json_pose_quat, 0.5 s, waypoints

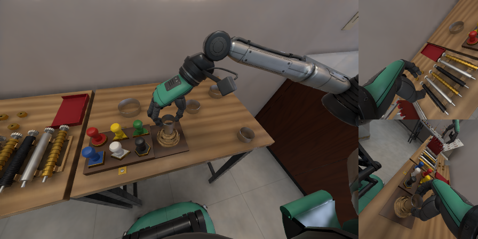R 399 -67 111, 0 0 -100, 0 100 0, 36, tips 15 21 124, 23 73 125, 6 73 125, -10 43 56, -22 42 51. L 417 474 203, 0 0 -100, -94 35 0, 42, tips 15 -18 124, 24 -76 125, 7 -75 125, -10 -41 66, -22 -39 59. Base. Camera 171 -23 397, 60 -21 -77, -26 -96 6
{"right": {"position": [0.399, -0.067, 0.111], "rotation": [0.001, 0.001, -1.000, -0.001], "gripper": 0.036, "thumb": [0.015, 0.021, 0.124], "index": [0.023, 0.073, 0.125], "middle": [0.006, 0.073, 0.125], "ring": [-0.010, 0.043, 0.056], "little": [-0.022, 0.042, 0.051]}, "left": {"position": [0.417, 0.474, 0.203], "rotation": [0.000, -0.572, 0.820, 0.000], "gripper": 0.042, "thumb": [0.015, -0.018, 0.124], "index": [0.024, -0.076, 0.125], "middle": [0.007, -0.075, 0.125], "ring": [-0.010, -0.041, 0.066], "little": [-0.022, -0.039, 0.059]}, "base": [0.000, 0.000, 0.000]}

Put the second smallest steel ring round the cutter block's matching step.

{"right": {"position": [0.399, -0.067, 0.079], "gripper": 0.022, "thumb": [0.016, 0.034, 0.121], "index": [0.023, 0.066, 0.124], "middle": [0.006, 0.068, 0.123], "little": [-0.021, 0.041, 0.051]}, "left": {"position": [0.416, 0.474, 0.203], "thumb": [0.015, -0.019, 0.124], "index": [0.024, -0.075, 0.125], "ring": [-0.010, -0.041, 0.065], "little": [-0.021, -0.039, 0.059]}}
